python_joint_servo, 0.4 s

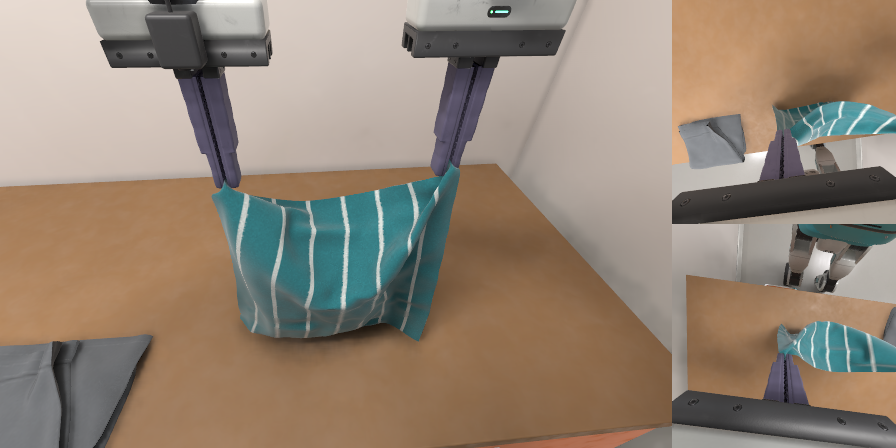R joints 119 30 -92 82 114 -105 -126, 472 -150 1150, 0 0 -100, -2 100 0, 2. L joints 119 23 -92 81 115 -104 62, 464 104 1147, -1 1 -100, 3 -100 -1, 2. Torso joints 362. Base. Head -3 41. Camera 154 -4 1339, 75 -4 -66, -5 -100 0
right.servo_j([2.077, 0.518, -1.604, 1.439, 1.988, -1.836, -2.192])
right.gripper.move(0.002)
left.servo_j([2.073, 0.405, -1.597, 1.414, 2.007, -1.818, 1.081])
left.gripper.move(0.002)
torso.move(0.362)
base.move(0.000, 0.000, 0.000)
head.move(-0.051, 0.722)

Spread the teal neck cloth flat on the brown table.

right.servo_j([2.084, 0.522, -1.598, 1.452, 1.995, -1.842, -2.181])
right.gripper.move(0.003)
left.servo_j([2.083, 0.420, -1.591, 1.428, 2.014, -1.828, 1.085])
left.gripper.move(0.003)
